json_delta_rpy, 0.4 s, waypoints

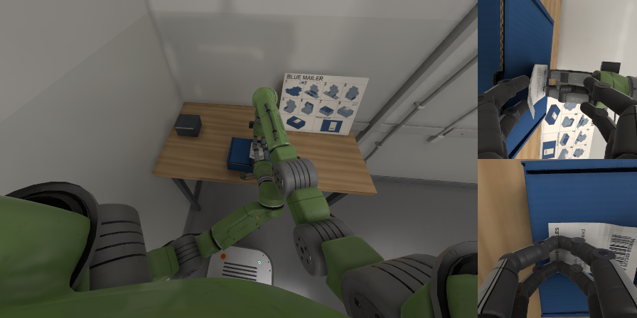R 619 -16 961, 1 -1 -100, -100 0 -1, 0, tips 18 -4 145, 18 5 145, -18 5 145, -18 -5 145. L 522 -16 1002, 94 21 -26, 25 7 97, 66, tips 19 40 147, 18 -42 147, -18 -46 148, -18 40 147. Base. Head 8 56. Camera 103 10 1572, 55 8 -83, 14 -99 0

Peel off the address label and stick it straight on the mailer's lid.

{"right": {"position": {"x": -1.4, "y": -0.3, "z": -8.7}, "rotation": {"roll": 0.4, "pitch": 0.4, "yaw": 0.1}, "thumb": {"thumb_x": 0.0, "thumb_y": 21.9, "thumb_z": -12.4}, "index": {"index_x": 0.0, "index_y": -33.8, "index_z": -21.5}, "middle": {"middle_x": 0.0, "middle_y": -30.7, "middle_z": -20.1}, "ring": {"ring_x": 0.0, "ring_y": 30.6, "ring_z": -20.1}}, "left": {"position": {"x": -25.5, "y": -0.6, "z": -8.5}, "rotation": {"roll": 0.5, "pitch": 1.0, "yaw": -0.5}, "grip": 0.53, "thumb": {"thumb_x": 0.0, "thumb_y": 0.2, "thumb_z": 0.0}, "index": {"index_x": 0.0, "index_y": 0.0, "index_z": -1.0}, "middle": {"middle_x": 0.0, "middle_y": -4.1, "middle_z": -3.1}, "ring": {"ring_x": 0.0, "ring_y": 0.4, "ring_z": 0.0}}, "base": {"forward": 0.0, "left": -0.2, "turn_left": 0.0}}
